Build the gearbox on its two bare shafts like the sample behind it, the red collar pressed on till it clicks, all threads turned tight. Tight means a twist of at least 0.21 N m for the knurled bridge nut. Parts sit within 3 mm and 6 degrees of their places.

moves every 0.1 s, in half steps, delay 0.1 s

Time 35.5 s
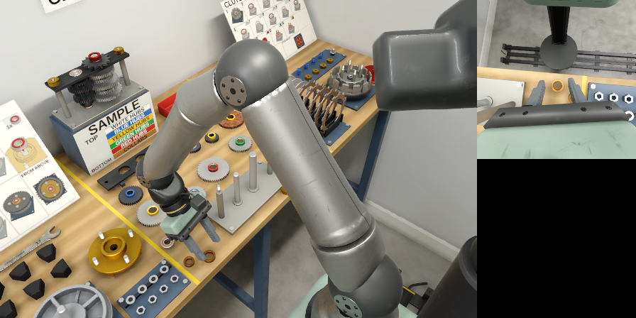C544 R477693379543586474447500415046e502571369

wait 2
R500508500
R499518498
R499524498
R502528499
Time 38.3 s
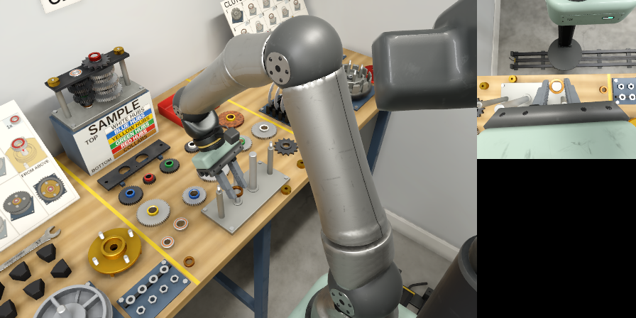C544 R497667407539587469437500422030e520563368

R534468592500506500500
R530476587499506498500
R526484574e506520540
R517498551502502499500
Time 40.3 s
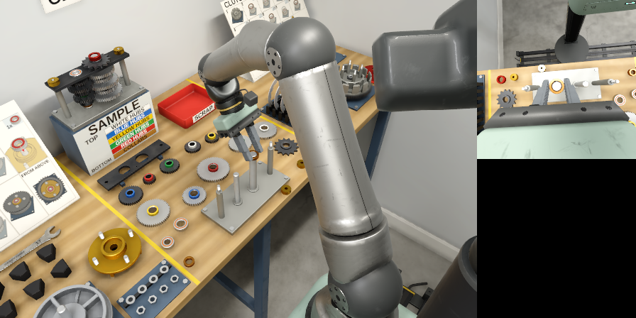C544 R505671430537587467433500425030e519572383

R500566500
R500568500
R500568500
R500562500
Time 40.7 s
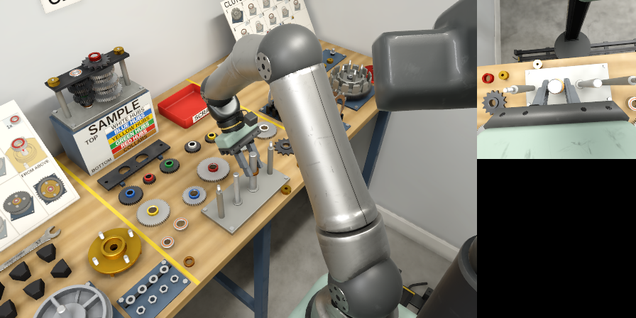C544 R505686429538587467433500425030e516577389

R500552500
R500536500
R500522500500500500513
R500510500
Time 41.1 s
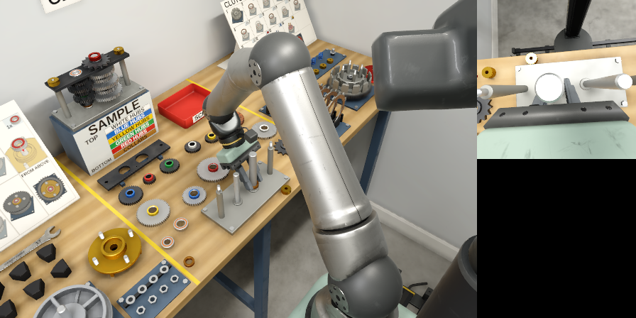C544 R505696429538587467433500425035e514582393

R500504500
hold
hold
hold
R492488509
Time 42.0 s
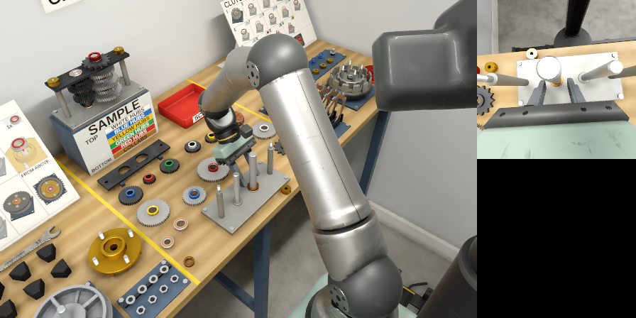C544 R500690434537587467433500425043e512582392

R450480480500502500500
R439488451
R434492432500504500500
R433494422500504500500
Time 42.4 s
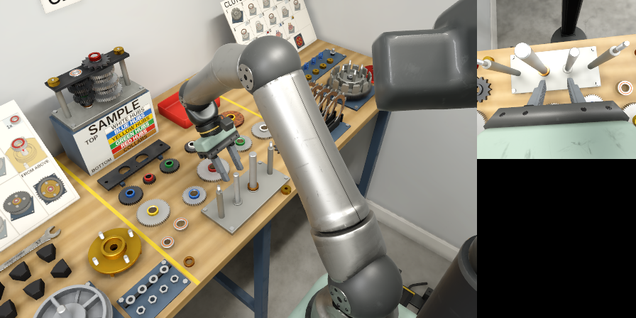C544 R487685427537587466432500426043e508580387

R432496420500504500500
R435498417500504500500
R441498413498504501500
R448498411498504501500
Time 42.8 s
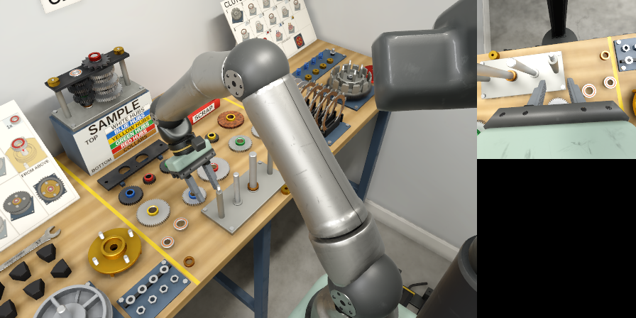C544 R473685408536587466430501428043e503577379

R456502409500504500500
R467508405500504500500
R482514405500504500500
R498524417
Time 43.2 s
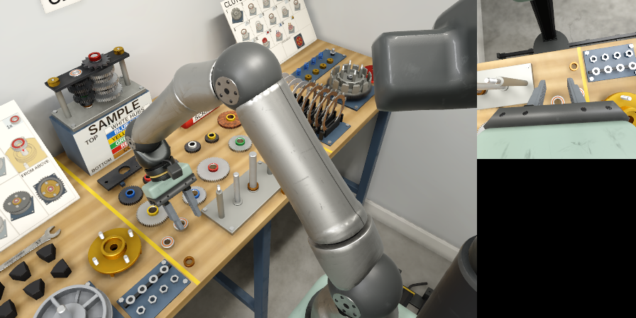C544 R464686387535587464428501430043e500574371

R507530433499502502500
R507530460
R504526484
R501514496
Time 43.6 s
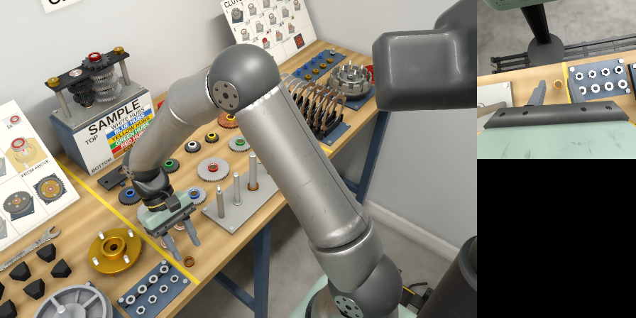C544 R465692375534587464427500431043e499574369

hold
hold
hold
hold
R500508500
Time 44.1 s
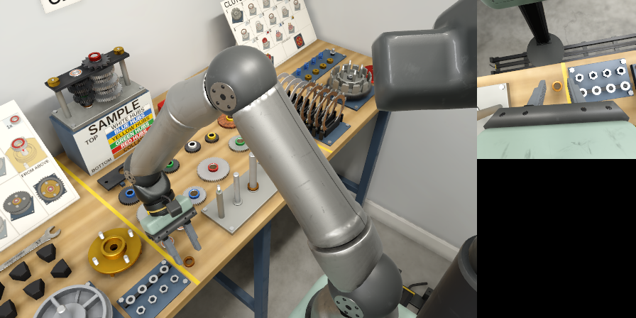C544 R465693375534587464427500431043e499574370

R500518500
R500526500
R500528500
R500524500
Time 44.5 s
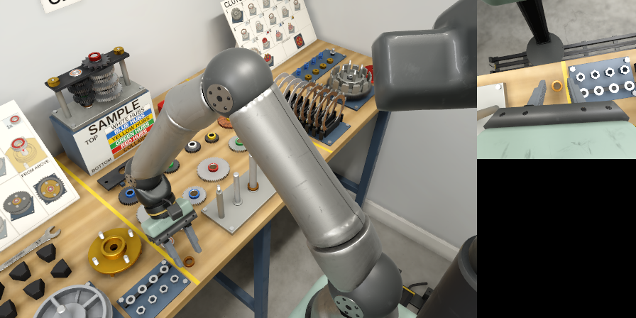C544 R465697375534587463427500431043e496577371

R500518500
hold
hold
R501500502500500500471
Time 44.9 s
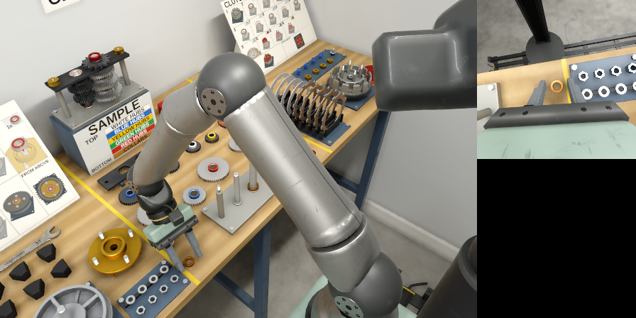C544 R465700375534587463427500431043e495578372

hold
R500500500
hold
hold
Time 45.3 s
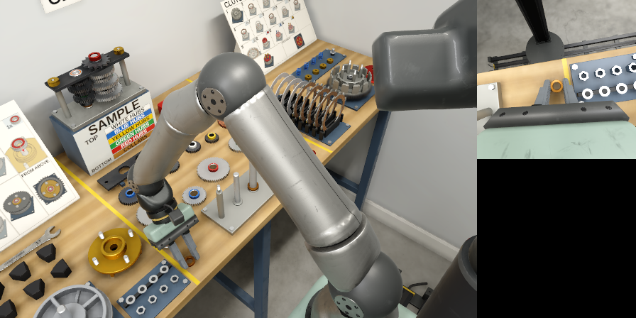C544 R465701375534587463427500431024e495578372

hold
R501484502
R504466507
R512442519
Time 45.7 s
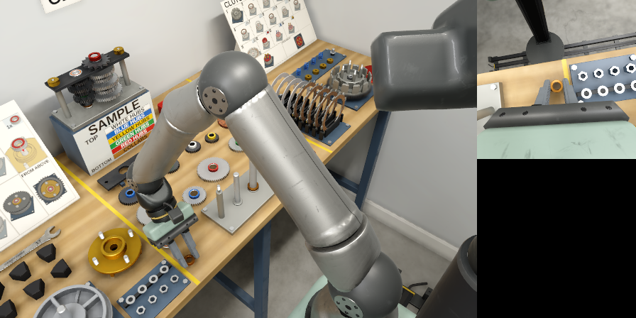C544 R466697375534587464427500431024e497576371

R520424532500498500500
R529416541500496500500
R536418550499496498500
R540424557499496498500
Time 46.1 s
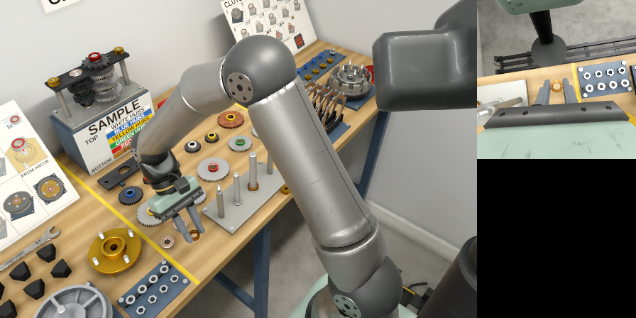C544 R472679384535587464429500430024e507568367

R543430560499494498500
R545440566500494500500
R549452571500496500500
R552470576499496498500
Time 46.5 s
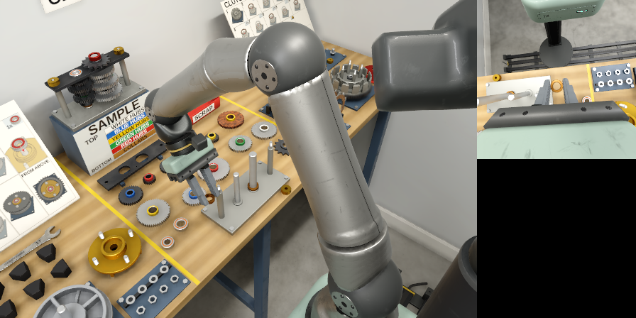C544 R482665399536587465431500427024e515565367

R553488578501496498500
R549504573502496499500
R543514560
R526520538
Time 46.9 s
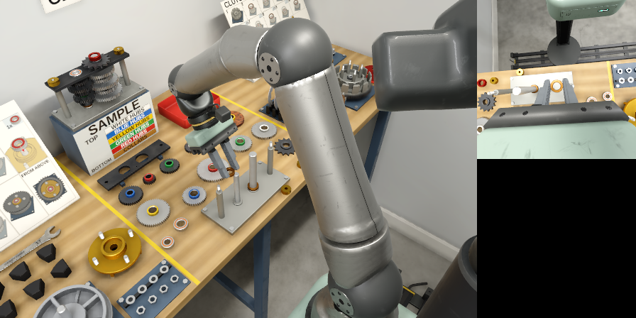C544 R493665415537587467433500426024e517567373

R512520519
R504512507
hold
hold
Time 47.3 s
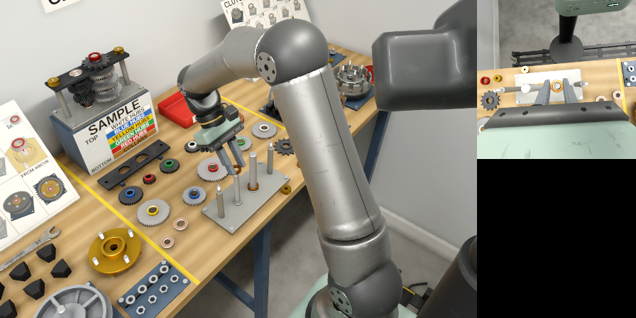C544 R494668418537587467433500426024e517568375

hold
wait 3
R500508500
R498516499
R498520501
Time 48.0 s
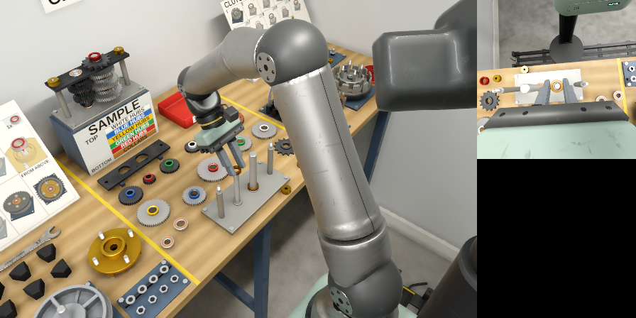C544 R494670418537587467433500426024e516568376

R500524500
R500540500
R500558500
R500568500e487526533
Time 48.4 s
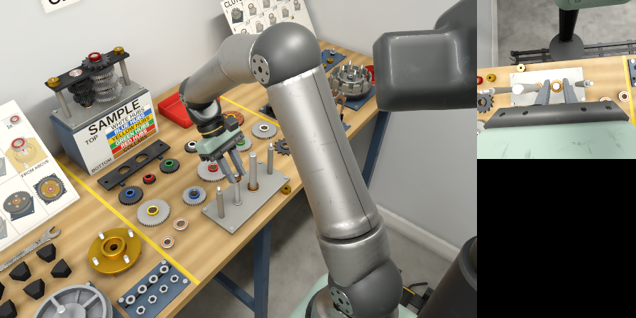C544 R494679418537587467433500426024e514572380

R500570500
R500566500
R500556500
R500540500
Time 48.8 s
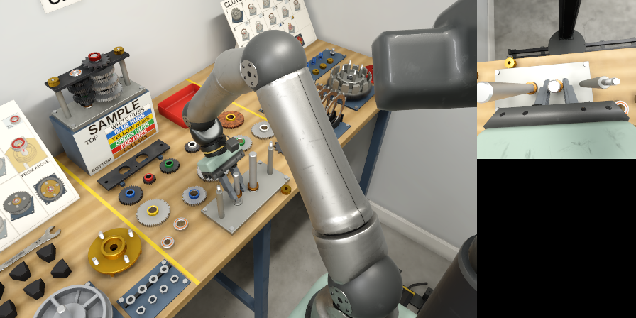C544 R494693418537587467433500426024e510578386

R500526500500500500513
R500512500
hold
hold
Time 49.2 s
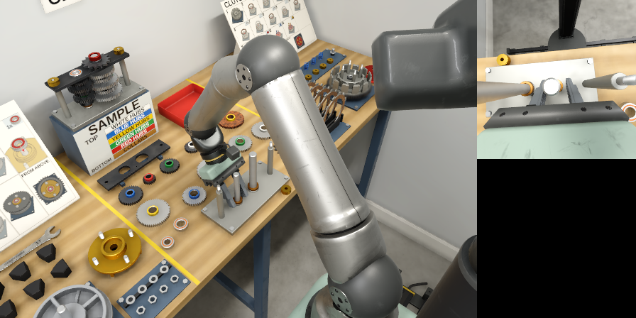C544 R494697418537587467433500426037e509580388

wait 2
R492490507
R484478515
R476472524
R472472531500500500509
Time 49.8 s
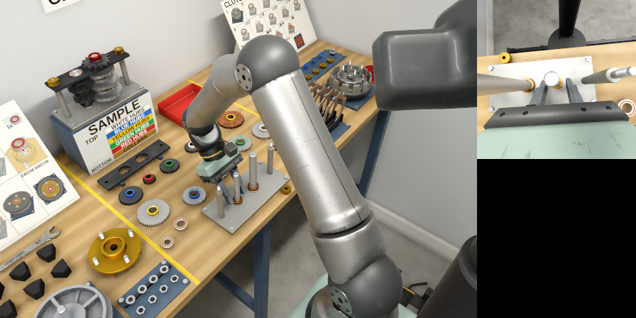C544 R492693420537587467433500426037e509580388

R465476550
R461478570
R460484583
R463490586
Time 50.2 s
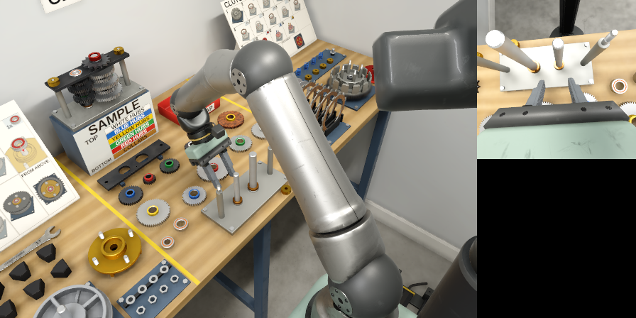C544 R483688433537587467433500426046e505587394

R469500578
R475510564
R485518540
R493520519
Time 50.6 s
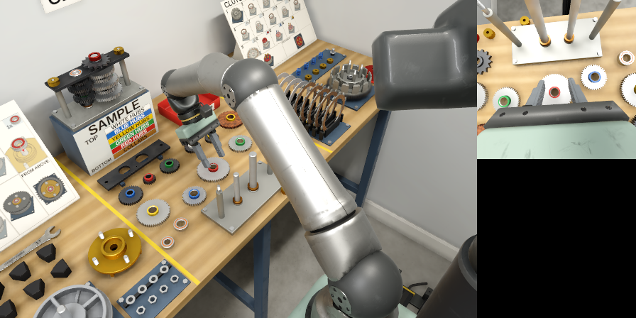C544 R477689448537586466433500426046e501600401

R499512504
hold
R500500500
hold
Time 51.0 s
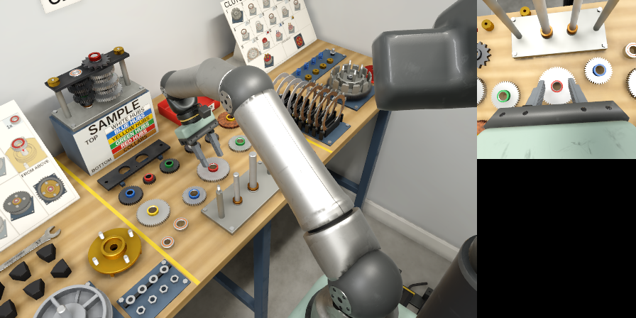C544 R476691450537587467433500426046e501601402

hold
R501514502
R501528502
R501532502
R500528500
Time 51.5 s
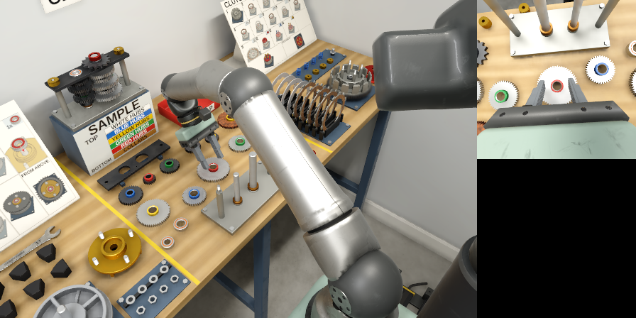C544 R477695450537587467433500426046e500604403

R500518500
hold
hold
R500498500500500500472
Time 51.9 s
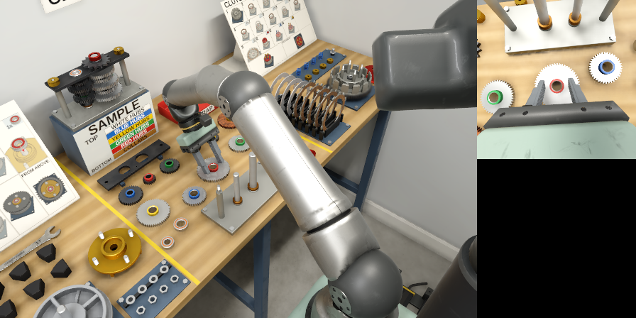C544 R477698450537587467433500426046e500605404

hold
hold
hold
hold
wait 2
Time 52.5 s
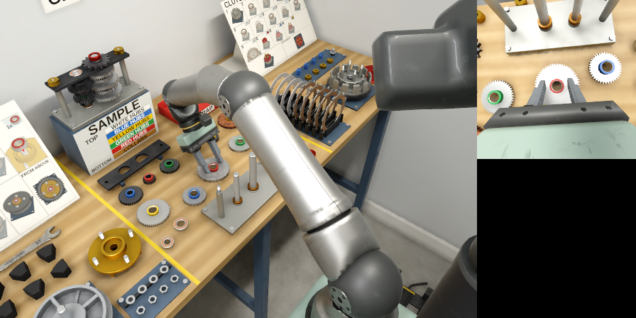C544 R477698450537587467433500426029e500605404

hold
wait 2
R500484500
R502462499
R505428496
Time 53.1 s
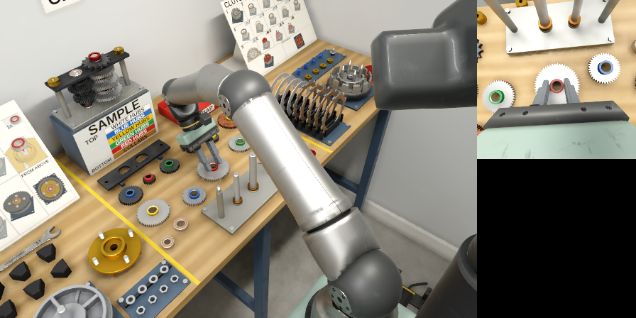C544 R477694450537587467433500426029e501603403

R508404493
R519394486
R529398479
R543408470500498500500
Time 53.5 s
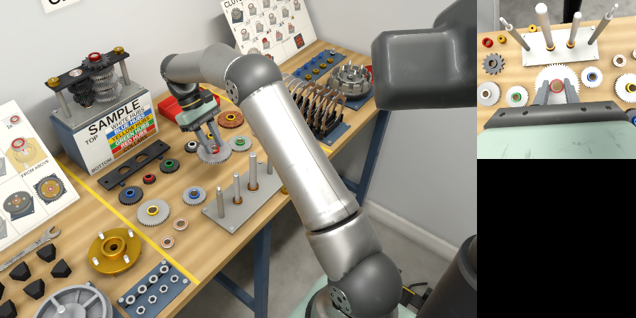C544 R481672447537587467433500426029e506589396

R553420461
R563436454
R570456448
R570476448
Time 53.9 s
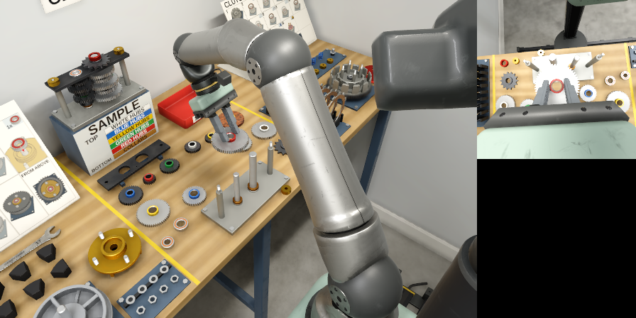C544 R495659437537587467434500425029e516574384

R563490454
R541504469
R521514485
R507512496
